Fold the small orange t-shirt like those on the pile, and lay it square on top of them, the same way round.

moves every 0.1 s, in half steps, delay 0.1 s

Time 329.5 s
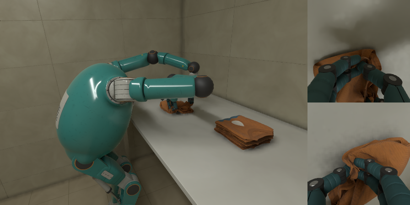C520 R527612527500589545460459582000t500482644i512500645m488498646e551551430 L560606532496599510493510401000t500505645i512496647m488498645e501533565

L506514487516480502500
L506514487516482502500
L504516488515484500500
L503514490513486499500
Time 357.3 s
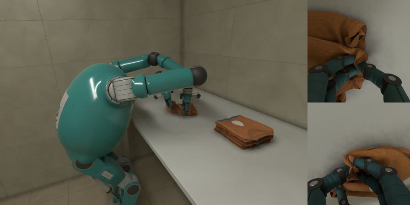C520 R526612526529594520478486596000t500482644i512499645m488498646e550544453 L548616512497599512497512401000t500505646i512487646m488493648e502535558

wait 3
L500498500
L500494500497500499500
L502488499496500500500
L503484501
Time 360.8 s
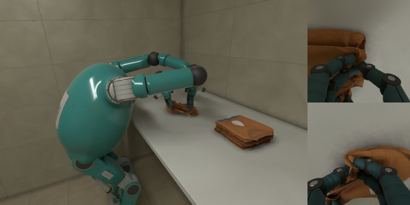C520 R526612526529594520478486596000t500482644i512499645m488498646e550544453 L556607513494600503494503400000t500505646i512488646m488493648e502535558

L514502499i500502500
L514502499499502498500
L514502499
L514502499500502500500
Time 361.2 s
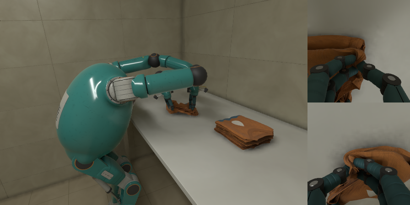C520 R526612526529594520478486596000t500482644i512499645m488498646e550544453 L559608513494600503493503400000t500504646i512487646m488492648e503537555

L512502497
hold
hold
hold
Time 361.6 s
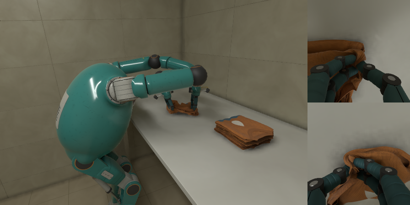C520 R526612526529594520478486596000t500482644i512499645m488498646e550544453 L561608513494600503492503400000t500504646i512487647m488492648e503539552

hold
hold
L503502503502500499500
L507504506504500499500
L507506508506500498500
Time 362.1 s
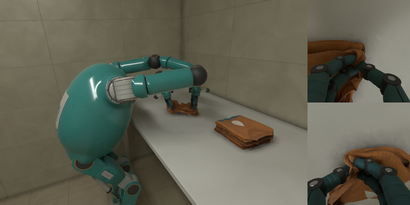C520 R526612526529594520478486596000t500482644i512499645m488498646e550544453 L562609513495600504492504400000t500504646i512487647m488492648e503539552

L506508509506500498500
L505510507505500496500
L504512505505502496500
L503514503505502496500
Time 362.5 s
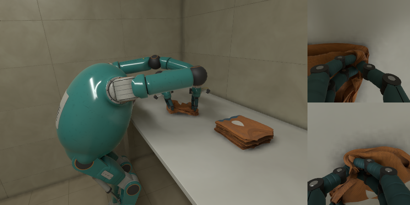C520 R526612526529594520478486596000t500482644i512499645m488498645e550544453 L563610515497600508492508401000t500505646i512487647m488492648e504539551

L503516501503500497500
L503516501503500497500
L501514502
L500508500502500499500
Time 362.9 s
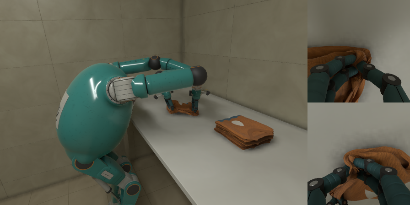C520 R526612526529594520478486596000t500482644i512499645m488498646e550544453 L564614515499599511492511401000t500505646i512487647m488492648e504540551

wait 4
Lt500495498i500502499m500508497
L501500497t500501499i500501499m500503498
L500500496t500508500i500499500m500496499
Lt500511499i500498500m500493498
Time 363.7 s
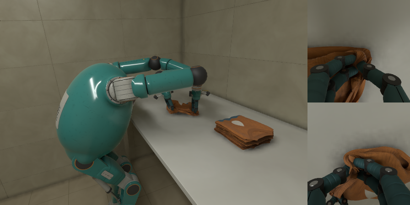C520 R526612526529594520478486596000t500482644i512499645m488498646e550544453 L564614515499599511492511401000t500505646i512487646m488492648e504541551

L501500497t500511500i500498500m500492499
L500500496t500506500
hold
L499500498m500499500
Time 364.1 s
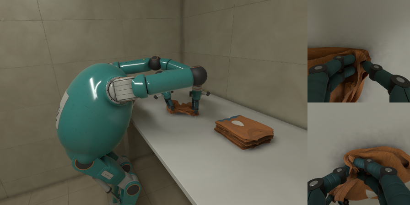C520 R526612526529594520478486596000t500482644i512499645m488498646e550544453 L564614514499599511492511401014t500516645i512485646m488486646e504541550

hold
hold
L499496498498500501500
L501490497
L501484497
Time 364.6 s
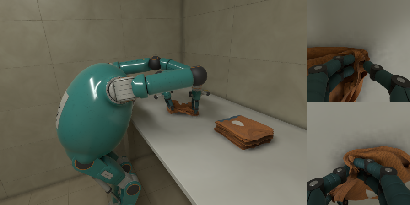C520 R526612526529594520478486596000t500482644i512499645m488498646e550544453 L563614514499599511492511401015t500517645i512485646m488485646e504541550

L501482497
L502480499
L500478500
L500478500
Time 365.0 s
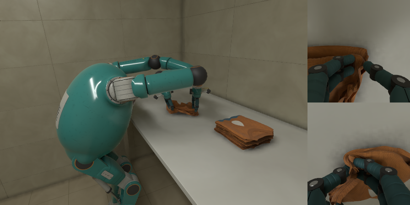C520 R526612526529594520478486596000t500482644i512499645m488498646e550544453 L564609514499599511492510401015t500517645i512485646m488485646e504539549

L501480502
L501480502
L501482504
L500484504
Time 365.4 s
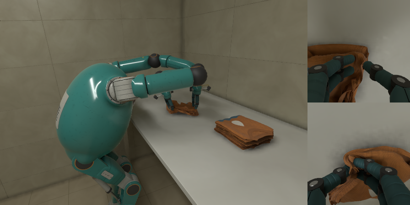C520 R526612526529594520478486596000t500482644i512499645m488498646e550544453 L564605514499599511492511401015t500517645i512485646m488485646e503537550

L499488503
L501494502
hold
L500500500
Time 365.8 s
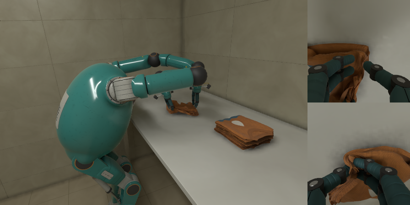C520 R526612526529594520478486596000t500482644i512499645m488498646e550544453 L564603515499599511492511401015t500517645i512485646m488485646e503535550

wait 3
Lt500509500i500491500m500491500
Lt500517500i500483500m500483500
Lt500517500i500482500m500482500
Lm500488500
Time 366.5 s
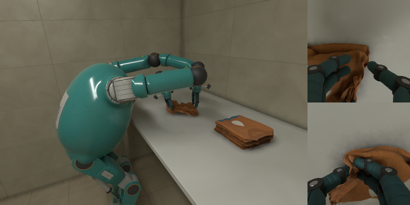C520 R526612526529594520478486596000t500482644i512499645m488498646e550544453 L564603515499599511492511401036t500528646i512474647m488474646e503535550

Lt500505500
hold
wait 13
L497506503
L494510507502498499500
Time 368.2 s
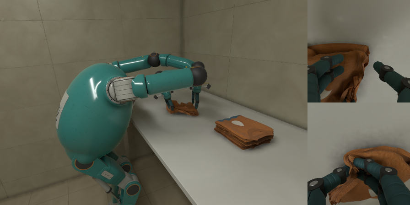C520 R526612526529594520478486596000t500482644i512499645m488498646e550544453 L564603515499599511492511401052t500535646i512466646m488466646e503535550

L491514510504498499500
L490518508504500499500
L491522506506500498500
L493522505506500498500
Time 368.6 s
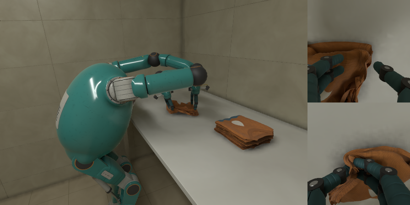C520 R526612526529594520478486596000t500482644i512499645m488498646e550544453 L562606516500599513492512401052t500535646i512466646m488466646e503535553

L496522500
L497522497502500499500
L499522496
L500520496
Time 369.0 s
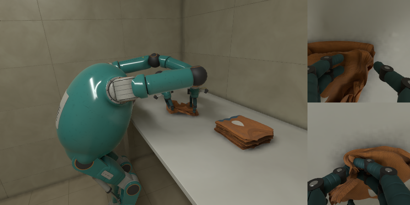C520 R526612526529594520478486596000t500482644i512499645m488498646e550544453 L561611516501599515493515401052t500535646i512466646m488466646e503537553

L502516493
L502514493
hold
hold
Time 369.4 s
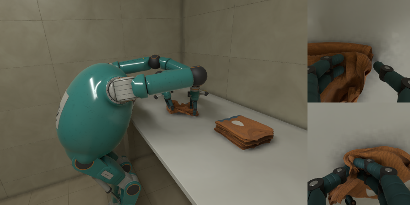C520 R526612526529594520478486596000t500482644i512499645m488498646e550544453 L561614515501599516493516402052t500535646i512465646m488466646e504539551

L500500500
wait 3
L500502500
L500506500
L500508500
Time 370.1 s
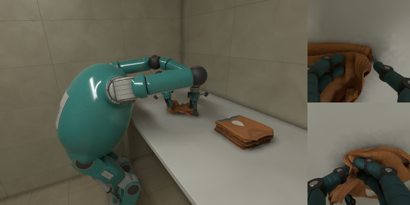C520 R526612526529594520478486596000t500482644i512499645m488498646e550544453 L561615515501599516493516402052t500535646i512465646m488466646e504539551

L501508502
L501506502
L500506500
L500508500
Lt500501500
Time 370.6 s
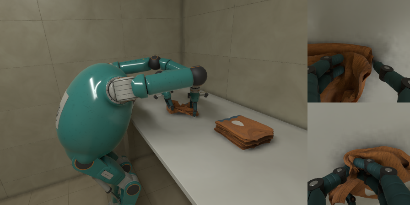C520 R526612526529594520478486596000t500482644i512499645m488498646e550544453 L561616515501599515493515401052t500534645i512465646m488466646e504540551

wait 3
Lt500502500
Li500501500
Lt500503501
hold
hold
Lm500500501
Lt500503501
L501508502
L501508502498500501500
Lt500504501
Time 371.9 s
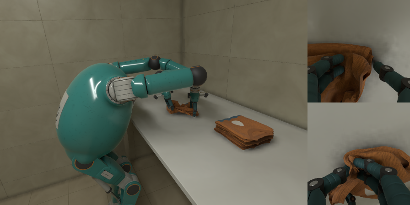C520 R526612526529594520478486596000t500482644i512499645m488498646e550544453 L561616515501599515493515401052t500535645i512466647m488466647e504540552

L500508500496500501500
L500508500496500500500
Lm500499500
Lm500499499
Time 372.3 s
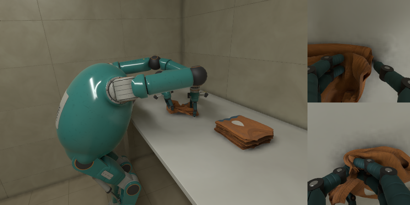C520 R526612526529594520478486596000t500482644i512499645m488498646e550544453 L561616515501599512493512401052t500535646i512466647m488466647e504541553

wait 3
Lt500496500i500505500m500504500
L498506501t500495500
L499506503t500495500i500505500m500504501
L500506504503502501500t500495500i500505500m500504501
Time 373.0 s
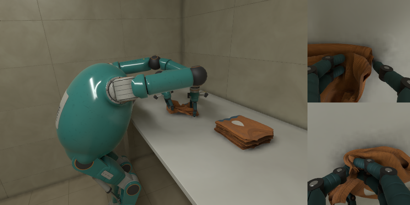C520 R526612526529594520478486596000t500482644i512499645m488498646e550544453 L561617515501599511493511401049t500533646i512469647m488467646e504540554

L500506504t500495500i500505500m500505500
Lt500495500i500505500m500505500
L501508504t500494500i500505500m500505500
Lt500494500i500505500m500505500
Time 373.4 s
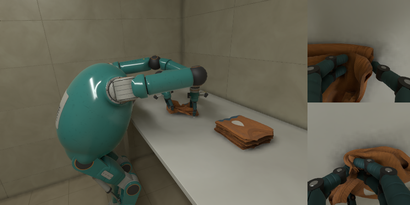C520 R526612526529594520478486596000t500482644i512499645m488498646e550544453 L561617516501599512492512401039t500528646i512474647m488470647e504540554

L500506504t500495500i500505500m500505500
L500508504t500495500i500505500m500505500
Lt500494500i500505500m500505500
L499508503503500501500i500506500m500505500
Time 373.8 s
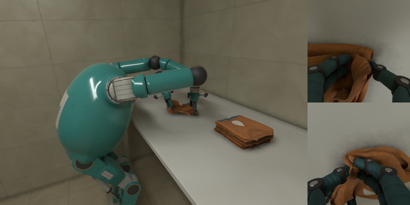C520 R526612526529594520478486596000t500482644i512499645m488498646e550544453 L562617517501599513492513401029t500522646i512478647m488474647e504541554

Lt500494500i500506500m500505500
L501506502t500494499i500506499m500505500
L499508503t500494499i500507499m500505500
L499508503t500494499i500507499m500505500
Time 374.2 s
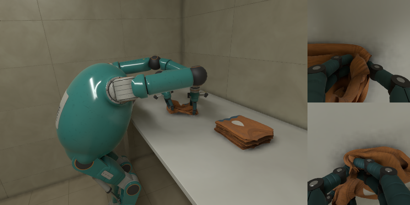C520 R526612526529594520478486596000t500482644i512499645m488498646e550544453 L562617517501599514492514401020t500516646i512482647m488477646e504541553

Lt500495500m500505500
Lt500495500i500506499
Lt500495500i500506499m500505500
Lt500494500i500502500m500505500
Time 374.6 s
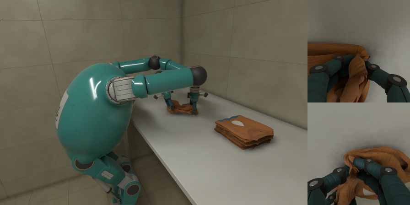C520 R526612526529594520478486596000t500482644i512499645m488498646e550544453 L562617518501599514492514401012t500512646i512485647m488480647e504541554

Lt500494499m500501500
Lt500496498i500504498m500503499
L499508498t500487493i500513495m500511496
Lt500479488i500520492m500519494
Lt500475485i500523490m500521492
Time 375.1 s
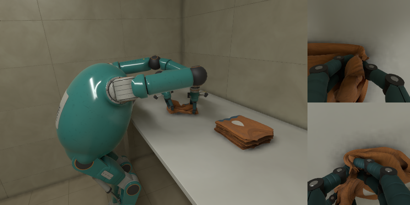C520 R526612526529594520478486596000t500482644i512499645m488498646e550544453 L562617518501599514492514401006t500507645i512486647m488482646e504540554

Lt500477486
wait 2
R500498500 L498504501
R500494500498500501500 L498498501498498501500
R500490500 L499492503
R501486502 L500488504497496499500
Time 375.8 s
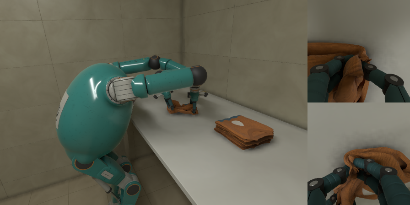C520 R526611526528594520478486597000t500482644i512499645m488498646e550544453 L562616518501599514492514401004t500506644i512486647m488484645e504540554

R501484502499500503500 L500482504497496499500
R498482501 L500476504498496501500
R498480501499498503500 L500474506498494501500
R498478501497498503500 L501472508497494499500
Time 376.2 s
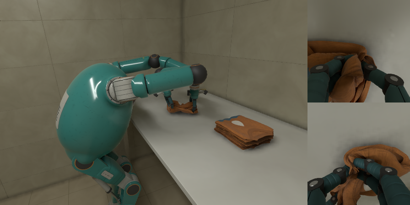C520 R526608527527594519478487597000t500482644i512499645m488498646e550542453 L561612519500599513495513401003t500506644i512486647m488485645e503538556

R501476502497498503500 L499472509497494499500
R499476503 L500470511498494501500
R499476503498498501500 L501470513500492500500
R499474503497496503500 L499468513499492498500
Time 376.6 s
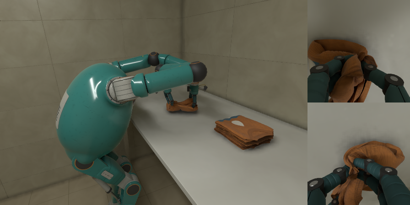C520 R525603527525595518477488596000t500482644i512499645m488498646e549539453 L561606521500599511500511401003t500506644i512486647m488485645e502535558

R499474503497496503500 L497470514499492498500
R499474503497496503500 L498470516500492500500
R497474503 L498470518500492500500
R497474503499498503500 L498470518499492498500
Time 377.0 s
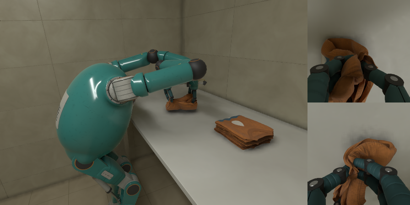C520 R525597528523596517474489596000t500482644i512499645m488498645e549536453 L561599524500599511506511401003t500506644i512486647m488485645e501530561

R498474505497496503500 L498472518499492498500
R498474505 L497474519500492500500
R497478503498496501500 L497474520500492500500
R497480503e496484501 L497476519497492499500
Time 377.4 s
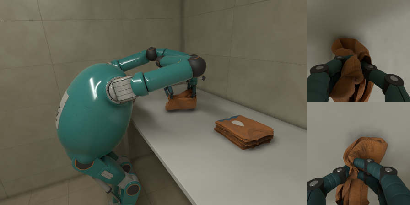C520 R525591529521596516472490596000t500482644i512499645m488498645e548533453 L561593528501599511512511401003t500506644i512487647m488485645e499527564

R498480505499498503500e496486501 L498480518497494499500
R498482505497498503500e497488503 L498482516500494500500
R499486503 L497486514500494500500
R499484503500498500500 L499482513
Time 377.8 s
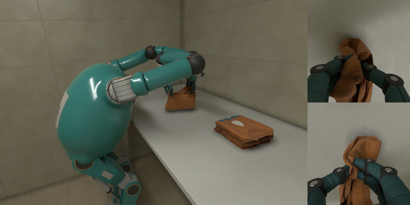C520 R524587529519597515471491595000t500482644i512499645m488498645e547531454 L560589532501600510517509402003t500506644i512487647m488485645e498524568

R498492501 L498494511500498500500
R499492503 L499492509500498500500
R501496502498500501500 L500496504500498500500
hold
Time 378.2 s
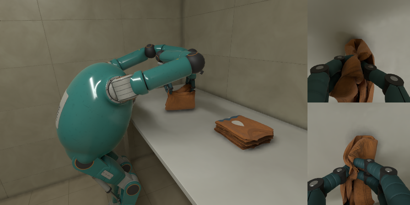C520 R524585530519597515470491595000t500482644i512499645m488498645e547529454 L560586535501600510519509402003t500506644i512487647m488485645e496523569

hold
hold
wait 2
R498498501 L500496500
R498496501 L501494502500498500500
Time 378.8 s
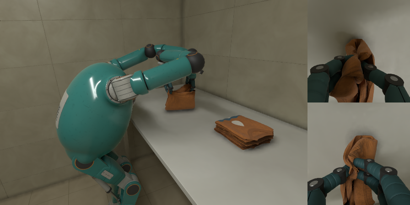C520 R524584530518597515470491595000t500482644i512499645m488498645e547529455 L560586535501600510520509402003t500506644i512487647m488485645e496522570

R500492500501498502500 L499492503
R500488500 L498488505502498499500
R500484500502498499500 L498482505502496499500
R500482500 L498480507
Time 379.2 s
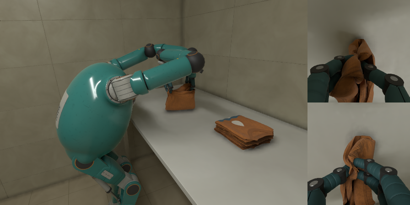C520 R524583530517597515469491595000t500482644i512499645m488498645e547529454 L560584535501599510521510403003t500506644i512487647m488485645e496521570

R498480501500498500500 L497478510500496500500
R499478503501498502500 L498476511500494500500
R498476505 L496474512501494497500
R498474505502496499500 L496474512501494497500
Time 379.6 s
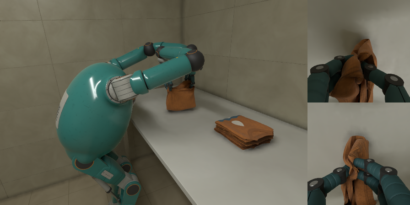C520 R524578530517597516468490594000t500482644i512499645m488498645e546527454 L559579537501599511524510403003t500506644i512487647m488485645e495519570

R495474509 L495472515502494499500
R497474508501496502500 L494472517502494499500
R497474508501496502500 L495472519502492499500
R495474509 L493474520502492499500
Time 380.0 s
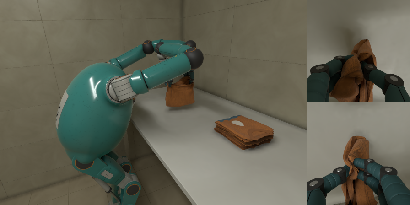C520 R523573532516597518465489593000t500482644i512499645m488498645e545524455 L558573541502599512529511405003t500506644i512487647m488485645e493516572

R494476511502498499500 L492476523502494499500
R494476513502496499500 L492478523502496499500
R493478516 L492478524502496499500
R494478517501498502500 L491478525502496499500
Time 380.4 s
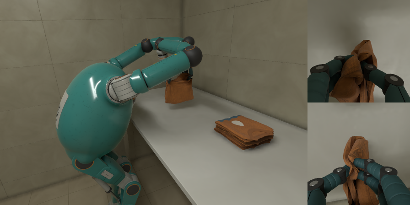C520 R522567534516597519463488592000t500482644i512499645m488498645e544522457 L557568545502599513533512406003t500506644i512487647m488485645e490513575

R492480518 L489478526502496499500
R490480519502496499500e489484515 L491480525502496499500
R490482519 L491484525502496499500e485486510
R492484518502498499500 L489486526502496499500
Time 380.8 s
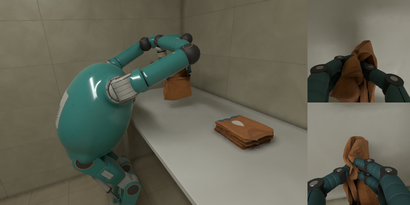C520 R520563538515597520461487591000t500482644i512499645m488498645e542520460 L555563551503599515536513408003t500506644i512487647m488485645e487511578

R493486520 L491484525502496499500
R493488520500498500500 L490488523
R492488518 L491490521500498500500
R491490516501498502500 L492492518500496500500
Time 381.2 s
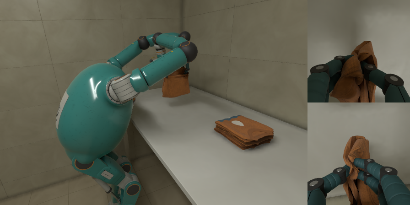C520 R519560543515597521460487591000t500482644i512499645m488498645e540518464 L552560557503599516538514409002t500506644i512487647m488485645e484508581

R494492513 L493494516
R495494510502498499500 L494494513
R497496508 L495496510
R498498505 L498498505502500499500
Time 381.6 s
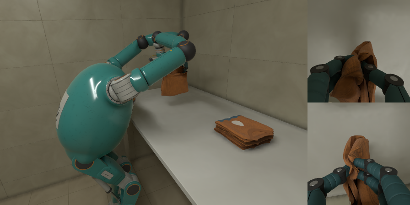C520 R517558546515596522459486590000t500482644i512499645m488498645e539517467 L551559560502599516540514409002t500506644i512487647m488485645e482508584

hold
hold
L500500500
hold
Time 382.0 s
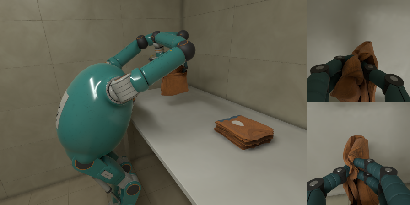C520 R517558546515596522459486590000t500482644i512499645m488498645e539517467 L551558561503599517540514409002t500506644i512487647m488485645e482508584

hold
R499500503 L498500505
R497502508501500502500 L497502508503498501500
R494504513503500501500 L496504512
R494506513 L494504513503500501500
R494506513504500500500 L493504516504500500500
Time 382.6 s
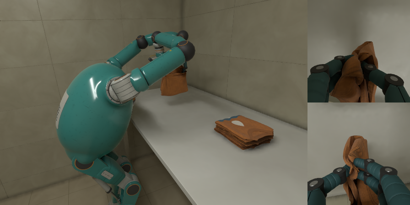C520 R516558548514596523459485590000t500482644i512499645m488498645e539517468 L550559562502598518540515410002t500506644i512487647m488485645e482508585

R492506514 L493504516504500500500
R493506516504500500500 L493506516504500500500
R492506518504500500500 L491506516504500500500
R492508518505498502500 L492506518504500500500
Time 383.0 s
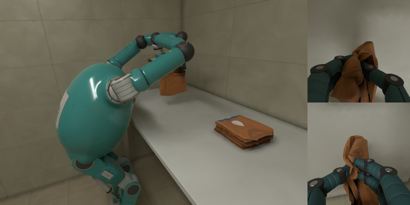C520 R515559551514596526459482589000t500482644i512499645m488498645e538518470 L548560566502598521540518410002t500506644i512487647m488485645e480508587

R493510520505498502500 L491508521504500500500
R491510521507500502500 L491510521507500502500
R491510521506500500500 L491510521507498502500
R490510523506500500500 L490508523507498502500
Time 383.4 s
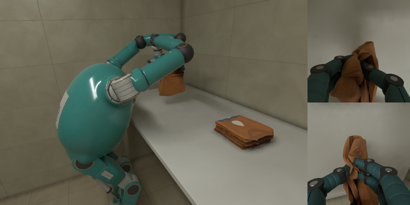C520 R513561556513595530459478588000t500482644i512499645m488498645e538520473 L547562570501597525540522411002t500506644i512487647m488485645e479508589

R490512523507500502500 L488510524507500502500
R490514523507500502500e497504510 L490512523507500502500
R490514523507500502500 L491514525507500502500
R489514526507498502500 L488514524507500502500
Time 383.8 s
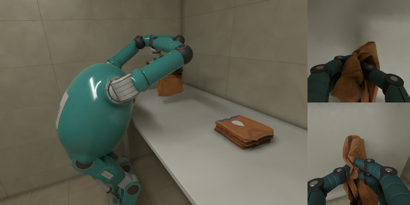C520 R511564561512593534459473587000t500482644i512499645m488498645e538522475 L544564576500595530540527413002t500505644i512487647m488485645e477508592

R489516526507498502500 L489514526507500502500
R489516528508500503500 L488516529507500502500
R488518529508500503500 L486518529508498503500
R485520532508498503500 L485518532508498503500
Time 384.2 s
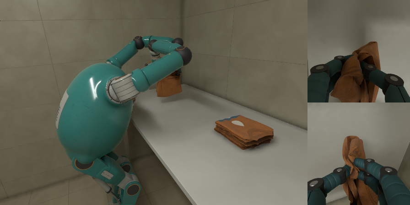C520 R508567567510591539459468585000t500482644i512499645m488498646e537524478 L542567581499594535540532414002t500505644i512487647m488485645e475509595

R485520534508498503500 L485520534508500503500e491500510
R487522533510500503500 L485522534508500503500
R488522530510500503500 L486522531510500505500
R487524527508498503500 L489524526510500505500
